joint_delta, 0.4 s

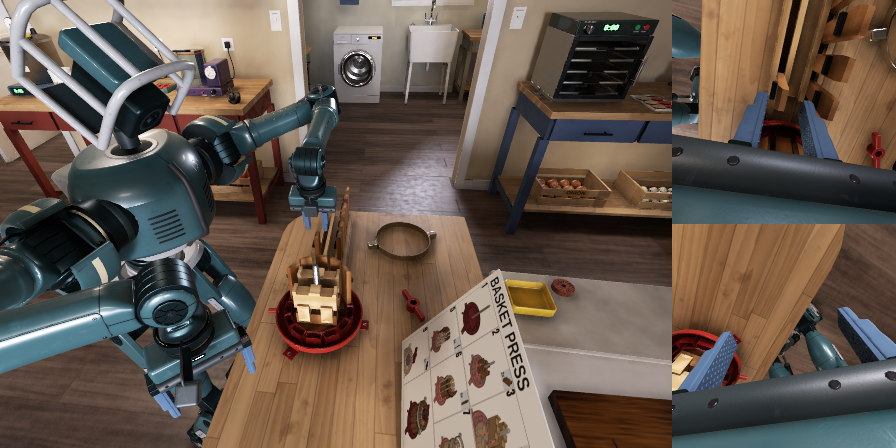R joints 134 61 -124 118 -70 85 85, 385 -272 1004, 1 1 -100, -57 -82 -1, 106. L joints 110 48 -103 127 -78 94 3, 340 196 959, -4 18 -98, 96 27 1, 34. Torso joints 344. Base. Camera 665 -440 1504, -31 73 -61, 93 38 -2

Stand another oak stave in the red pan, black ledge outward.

L494502497505492496501500 B500500500
